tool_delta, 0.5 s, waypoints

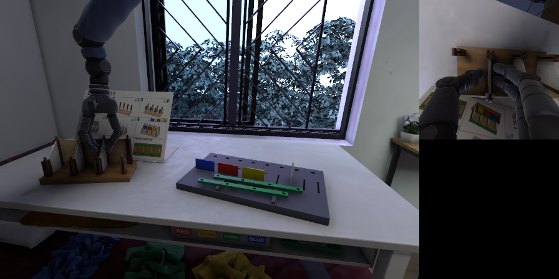R -367 261 711, -1 98 -19, -100 -3 -9, 16, tips 0 -20 177, 15 18 178, -15 19 178. Base. Camera 367, 0 31 95, 100 -1 0

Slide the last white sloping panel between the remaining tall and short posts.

R530431429498497506500t500500500i500499500m500500500 B500500500
